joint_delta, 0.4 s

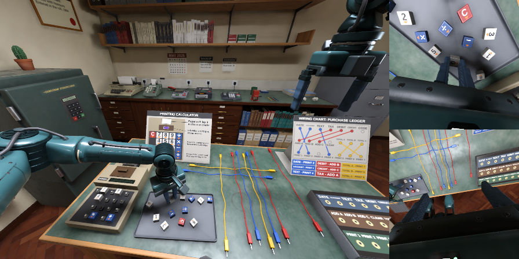R joints 142 43 -121 79 -56 104 -150, 463 -295 1197, 0 0 -100, 0 -100 0, 110. L joints 90 35 -106 110 84 -75 -70, 408 117 842, 0 0 -100, -57 82 -1, 19. Torso joints 362. Base. Camera 120 6 1314, 86 6 -51, 7 -100 0

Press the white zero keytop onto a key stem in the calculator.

R499502499504499497501500 L557663513607535455606494 T502
